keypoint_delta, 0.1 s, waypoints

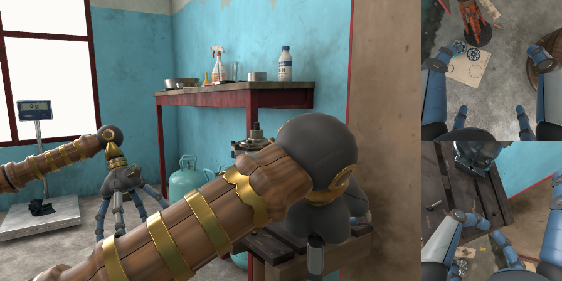R 197 232 480, 32 61 72, 91 0 -41, 15, tips 0 -18 163, 146 0 157, 0 17 163, -146 0 158. L -237 369 757, 29 91 -28, -3 -28 -96, 195, tips 0 110 179, 110 0 179, 0 -110 179, -110 0 179. Camera 820, 0 15 99, 100 3 0

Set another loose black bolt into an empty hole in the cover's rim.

R511510520492500502505500497t500497500i500500500m500504500r501500500 L500500500
